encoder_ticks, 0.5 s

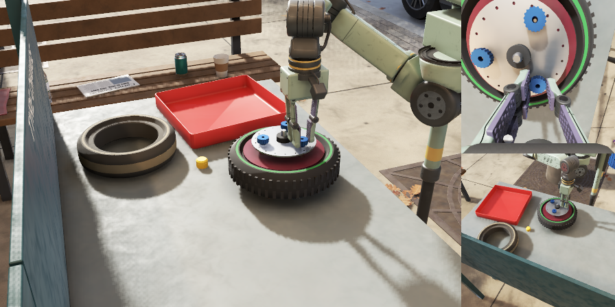R joints 62 115 -65 116 -57 99 -24, 593 34 1011, 0 0 -100, -100 5 0, 23. Torso joints 600. Camera 1036 962 1547, -25 -83 -49, -95 31 -4
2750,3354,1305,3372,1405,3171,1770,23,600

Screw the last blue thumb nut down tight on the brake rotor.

2751,3360,1301,3371,1406,3165,2552,16,600
